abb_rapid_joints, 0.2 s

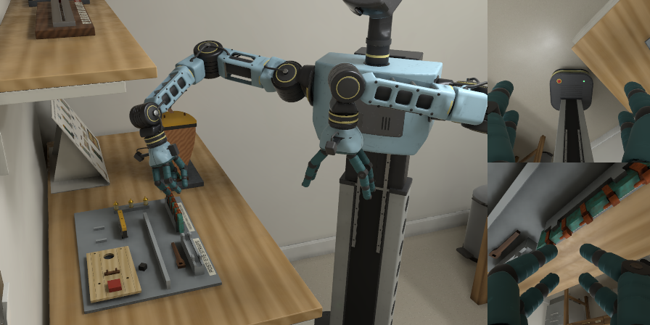R joints 44 103 -63 98 -62 75 -14, 337 -477 132, -3 36 -93, -100 -7 0, 22, tips 18 -19 131, 19 19 131, -19 19 131, -19 -19 131. L joints 104 18 -85 83 -78 101 -23, 474 28 311, 0 0 -100, 0 -100 0, 112, tips 19 66 131, 19 -66 131, -19 -66 131, -19 66 131. Torso joints 762. Base. Camera 1476 290 822, -82 -40 -41, -43 90 -1
T_ROB_R: MoveAbsJ [44.2,102.8,-62.9,98.2,-61.6,74.9,-13.7], vmax, fine, tool0;
T_ROB_R: g_MoveTo 22.2;
T_ROB_R: Set_thumb [18.1,-19.1,130.9];
T_ROB_R: Set_index [18.6,19.3,131.0];
T_ROB_R: Set_middle [-18.6,19.1,131.0];
T_ROB_R: Set_ring [-18.6,-18.8,130.8];
T_ROB_L: MoveAbsJ [104.1,17.9,-84.5,83.3,-77.7,101.1,-22.8], vmax, fine, tool0;
T_ROB_L: g_MoveTo 111.7;
T_ROB_L: Set_thumb [18.6,66.1,131.0];
T_ROB_L: Set_index [18.6,-66.1,131.0];
T_ROB_L: Set_middle [-18.6,-66.1,131.0];
T_ROB_L: Set_ring [-18.6,66.1,131.0];
Set_torso [761.5];
Set_base [0.0,0.0,0.0];

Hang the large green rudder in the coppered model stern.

T_ROB_R: MoveAbsJ [43.9,100.5,-60.8,94.8,-66.0,84.1,-33.2], vmax, fine, tool0;
T_ROB_R: g_MoveTo 22.3;
T_ROB_R: Set_index [18.6,19.5,130.6];
T_ROB_R: Set_middle [-18.6,18.9,130.8];
T_ROB_R: Set_ring [-18.6,-18.0,131.2];
